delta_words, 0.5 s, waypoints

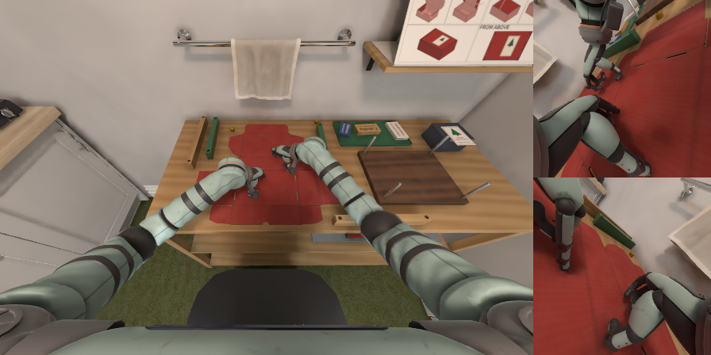R 54 572 485, -11 99 13, -65 -17 74, 27, tips 13 12 90, 13 66 91, 5 37 63. L -36 572 368, 0 100 0, -52 -1 -85, 61, tips 13 10 102, 13 -90 103, 5 -37 63. Base. Head 0 50. Camera 583, 0 82 58, 100 0 0

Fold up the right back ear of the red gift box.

R right 36 up 31 near 2 tipaway 0 open 1t500500500i500500500m500499500 L down 4 tipaway 0 close 4t502495501i501496498m500500500 B500500500
